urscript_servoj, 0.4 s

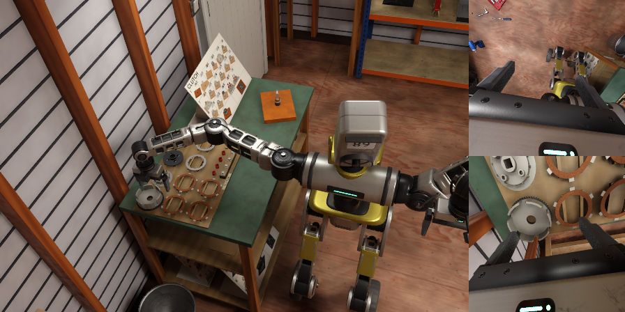R joints 87 110 -89 59 92 -90 127, 128 -742 114, 0 2 -100, -2 100 2, 110. L joints 7 142 28 95 -31 109 -154, 283 287 466, 0 0 -100, 0 -100 0, 110. Torso joints 370. Base. Camera 1015 81 1527, -59 -30 -75, -35 93 -10
servoj([1.5272, 1.9281, -1.5612, 1.0315, 1.6071, -1.5658, 2.2200]) # right
rq_move(1) # right
servoj([0.1183, 2.4858, 0.4861, 1.6508, -0.5329, 1.8994, -2.6845]) # left
rq_move(0) # left
set_torso([0.370])
set_base([0.000, 0.000, 0.0000])

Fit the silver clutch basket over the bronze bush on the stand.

servoj([1.5397, 1.7163, -1.7169, 0.6174, 1.7191, -1.4799, 2.0095]) # right
